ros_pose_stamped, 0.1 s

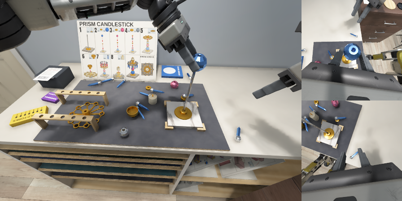R 408 -296 190, 36 22 -90, 52 -85 0, 38. L 459 -102 246, -17 -65 -74, -97 26 0, 48. Base. Head 3 44. Camera 122 5 412, 72 4 -69, 6 -100 0
right_pose: {position: {x: 0.4075, y: -0.2963, z: 0.1903}, orientation: {x: -0.939, y: -0.264, z: -0.210, w: 0.060}}
right_gripper: {position: 0.0376}
left_pose: {position: {x: 0.4587, y: -0.1019, z: 0.2457}, orientation: {x: 0.570, y: -0.739, z: 0.219, w: 0.286}}
left_gripper: {position: 0.0479}
base: {forward: 0.0000, left: 0.0000, turn_left: 0.000}
head: {pan: 0.058, tilt: 0.766}

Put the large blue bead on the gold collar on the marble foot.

right_pose: {position: {x: 0.4076, y: -0.2962, z: 0.1905}, orientation: {x: -0.939, y: -0.264, z: -0.210, w: 0.060}}
left_pose: {position: {x: 0.4606, y: -0.0998, z: 0.2397}, orientation: {x: 0.569, y: -0.739, z: 0.219, w: 0.286}}
left_gripper: {position: 0.0393}
